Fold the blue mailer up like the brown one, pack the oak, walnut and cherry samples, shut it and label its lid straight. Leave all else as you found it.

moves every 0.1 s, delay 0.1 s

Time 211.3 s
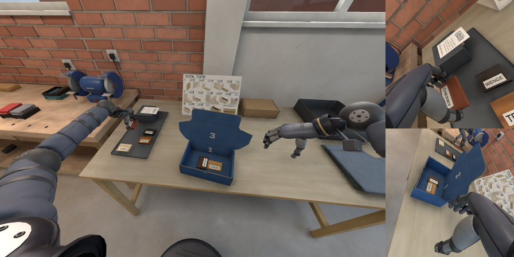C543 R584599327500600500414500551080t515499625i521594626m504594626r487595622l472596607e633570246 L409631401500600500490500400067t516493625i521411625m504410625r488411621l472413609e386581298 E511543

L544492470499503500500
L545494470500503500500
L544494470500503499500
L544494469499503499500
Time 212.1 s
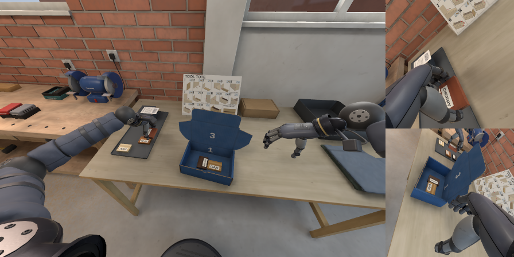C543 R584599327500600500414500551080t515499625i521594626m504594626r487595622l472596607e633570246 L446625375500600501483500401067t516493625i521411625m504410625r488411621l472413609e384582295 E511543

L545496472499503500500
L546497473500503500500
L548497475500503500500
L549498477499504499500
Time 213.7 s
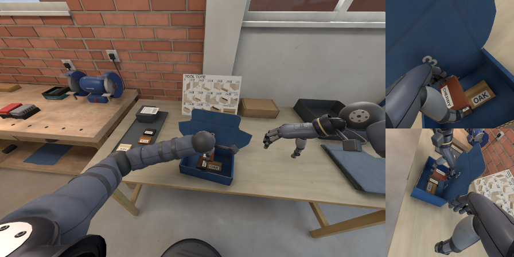C543 R584600327500600500414500551080t515499625i521594626m504594626r487595622l472596607e633570246 L519628344500600500473500404067t516493625i521411625m504410625r488411621l472413609e434601314 E511543

hold
hold
L499510500
L499522499e495505495
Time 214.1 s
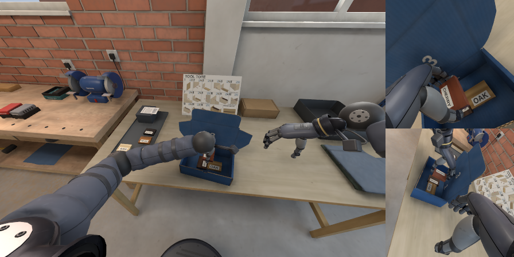C543 R584600327500600500414500551080t515499625i521594626m504594626r487595622l472596607e633570246 L519629344500600500473500404067t516493625i521411625m504410625r488411621l472413609e434602313 E511543

L499533499
L499537500
L500528500
L500514500
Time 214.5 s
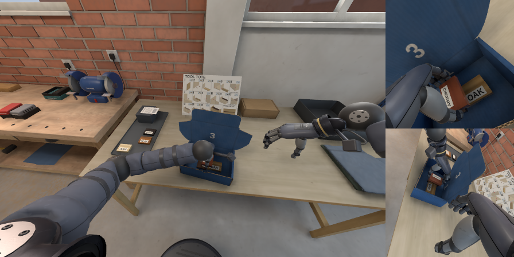C543 R584600327500600500414500551080t515499625i521594626m504594626r487595622l472596607e633570246 L519643344500600500473500404067t516493625i521411625m504410625r488411621l472413609e432606310 E511543

L500506499
L500505499t501488499i500508500m500503499r500502500
Lt500496500i500503500m500501500r500501500
Lt500501500i500499500m500499500r500499500l500499500
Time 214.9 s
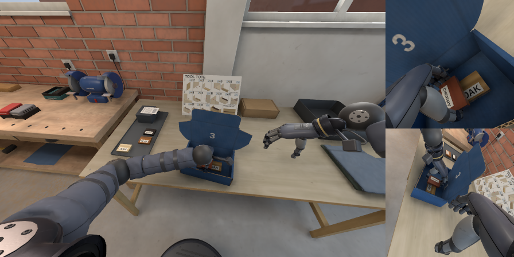C543 R584600327500600500414500551080t515499625i521594626m504594626r487595622l472596607e633570246 L519646344500600500473500404067t516493625i521411625m504411625r488411621l472413609e432607309 E511543

Lt500502500i500497500m500497500r500497500l500497500
Lt500503500i500496500m500496500r500496500l500496500
Lt500504500i500496500m500495500r500495500l501499500
Lt500506500i500496500m500496500r500495500l500492497
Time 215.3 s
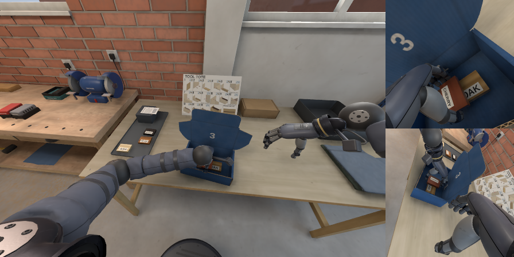C543 R584600327500600500414500551080t515499625i521594626m504594626r487595622l472596607e633570246 L519646344500600500473500404074t516496625i521408625m504407625r487408621l472409609e432607309 E511543

Lt499505500i500497500
Ll499493497
Ll500497499
Lt500501500
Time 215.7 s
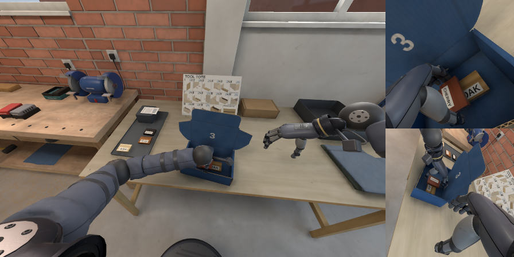C543 R584600327500600500414500551080t515499625i521594626m504594626r487595622l472596607e633570246 L519646344500600500473500404082t515502625i521404625m504404625r487404621l472403606e432607309 E511543

hold
hold
L500488500
L500475500
L500465500e503487512
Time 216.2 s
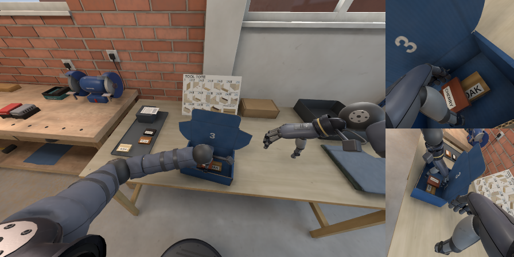C543 R584600327500600500414500551080t515499625i521594626m504594626r487595622l472596607e633570246 L519641344500600500473500404083t515503625i521404625m504404625r487404621l473402606e432606310 E511543

L498464500500501500500t500498500i500502500m500501500r500502500l500502501e501485512
L491469503500507500500t500496500m500502500
L485476505500514500500t500498500i500501500l500501500
L481479506500517500500t500496500i500503500m500502500l500501500
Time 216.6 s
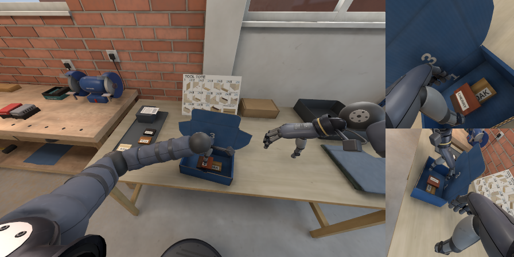C543 R584600327500600500414500551080t515499625i521594626m504594626r487595622l472596607e633570246 L516628345500600500463500407079t515500625i521406625m504406625r487405621l473404607e428599314 E511543

L480480506500518500500t500501500i500499500m499500500
L480481505499518500500i500499500
L480481506500518500500i500499500m500499500l499497499
L478483506500517500500
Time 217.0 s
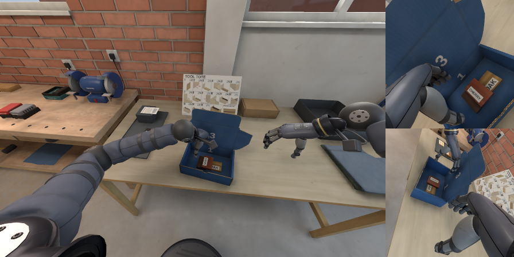C543 R584600327500600500414500551080t515499625i521594626m504594626r487595622l472596607e633570246 L507619347500600500440500420080t515500625i521406625m504406625r487405621l473407608e415592314 E511543

L477484507500517500500
L476485508500517500500
L476486509500517500500
L475487509500518500500
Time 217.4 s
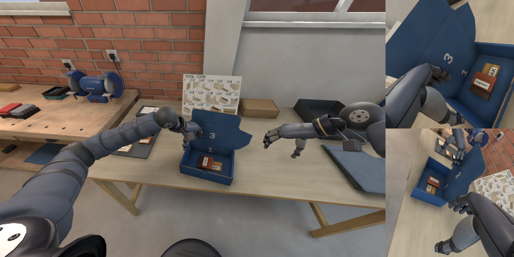C543 R584600327500600500414500551080t515499625i521594626m504594626r487595622l472596607e633570246 L497613351500600500421500438080t515501625i521406625m504405625r487405621l473404607e405586311 E511543

L474488509500518500500
L473489509499517500500
L473489509499517500500
L474488509500518500500
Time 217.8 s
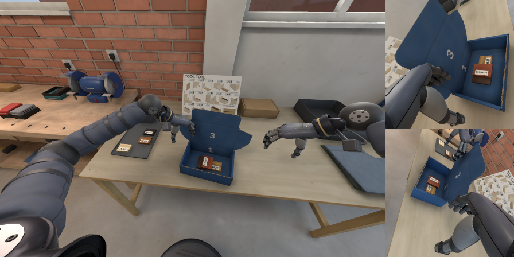C543 R584600327500600500414500551080t515499625i521594626m504594626r487595622l472596607e633570246 L486608354500600500408500461080t515501625i521406625m504405625r487405621l473404607e397581309 E511543

L474488509500518500500
L474489509500518500500
L474489509500517500500
L474489509500517500500
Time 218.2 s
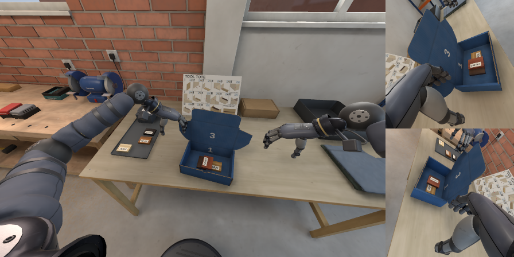C543 R584600327500600500414500551080t515499625i521594626m504594626r487595622l472596607e633570246 L475603358500600500401500486080t515501625i521406625m504405625r487405621l473404607e394578308 E511543

L476489509500517500500
L485493506500511500500
hold
hold
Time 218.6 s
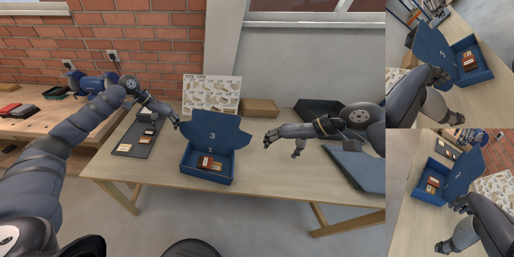C543 R584600327500600500414500551080t515499625i521594626m504594626r487595622l472596607e633570246 L468600361501600500400501502080t515501625i521406625m504405625r487405621l473404607e395576309 E511543

L500500499
R499499501500499500500 L501499500501501500500
R492497505503493500500 L506498501503506499500
R485495510506487500500 L511496502505512498500
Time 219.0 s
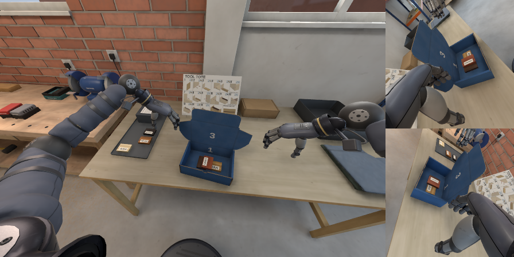C543 R582599328500600502412499548080t515499625i521594626m504594626r487595622l472596607e633570248 L469599361501600502400501506080t515501625i521406625m504405625r487405621l473404607e396576309 E511543

R482495512507485500500 L514495503505516497500
R482495512506484499500 L514494504506516497500e513496511
R483494512507484499500 L514494503506516497500
R482494512507484500500 L514494502506516497500
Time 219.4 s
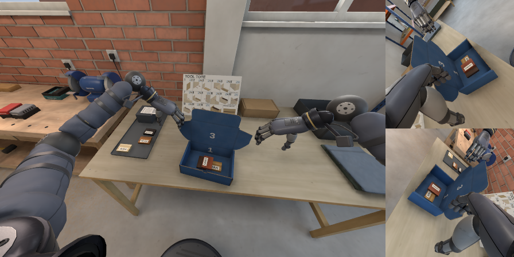C543 R575597334500599512403497525080t515499625i521594626m504594626r487595622l472596607e629572256 L475597363507599509404504529080t515501625i521406625m504405625r487405621l473404607e401576313 E511543

R482494512507484500500 L514494502506516497500
R482494513507484500500 L514494503506516497500
R483494513507484500500 L514495504506516497500
R483495512506484499500 L514495503506515497500
